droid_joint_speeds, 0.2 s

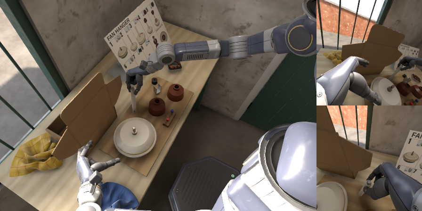R joints 34 43 -76 74 39 -48 51, 579 -54 155, -6 47 -88, 99 -8 -11, 7, tips 15 30 125, 16 59 126, 7 44 68, -9 40 60, -21 39 55. L joints 67 23 -43 76 78 -76 -11, 496 253 214, 1 -84 -55, -100 -1 0, 96, tips 15 12 123, 23 -106 124, 6 -106 125, -10 -40 66, -22 -39 60. Torso joints 704. Base. Camera 229 390 910, 24 -48 -84, -87 -48 3

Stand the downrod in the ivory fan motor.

[-0.11, -0.05, -0.05, 0.19, -0.56, -0.17, 0.36, 1.00, 0.000, 0.000, 0.000, 0.000, 0.000, 0.000, 0.000, 0.000, -0.007, 0.000, 0.000, 0.000, -0.001, 0.003, -0.005, 0.00, 0.00, 0.00, 0.00, 0.00, 0.00, 0.00, 0.00, 0.000, 0.000, 0.000, 0.000, 0.000, 0.000, 0.000, 0.000, 0.000, 0.000, 0.000, 0.000, 0.000, 0.000, 0.000, 0.000, 0.000, 0.000, 0.00]
